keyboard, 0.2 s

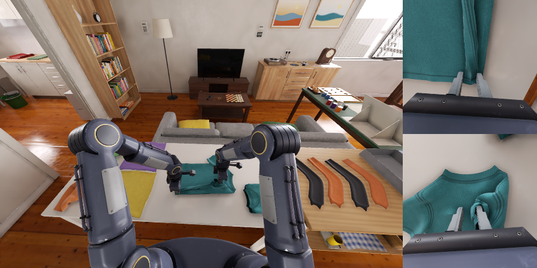R 110 722 416, 0 100 0, 0 0 -100, 28. L -129 724 359, 0 100 0, 0 0 -100, 28. Base. Camera 1595, 0 66 75, 100 0 0

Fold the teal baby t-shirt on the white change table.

R> f1 w2 L> f1 w1
